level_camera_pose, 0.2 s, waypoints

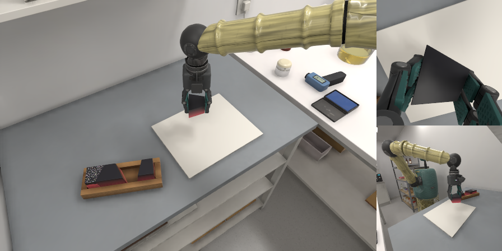R 16 579 578, 1 100 0, 100 -1 -2, 54. Camera 1568, -2 76 64, 100 2 0
R504645395501600500600499498054

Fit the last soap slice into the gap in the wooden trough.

R494645385500600500596500472044
